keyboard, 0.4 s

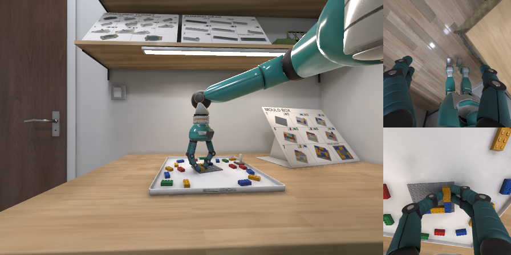R 34 135 460, 0 100 -1, -93 -1 -37, 12, tips 0 -16 146, 12 14 147, -12 14 147. L -377 -58 59, 0 100 0, 70 0 72, 126, tips 0 75 145, 12 -74 147, -12 -74 147. Base. Head -46 0. Camera 161, 0 0 100, 100 0 0

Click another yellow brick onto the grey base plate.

R> z4 thumb 0 -7 1 index 0 5 0 middle 0 5 1
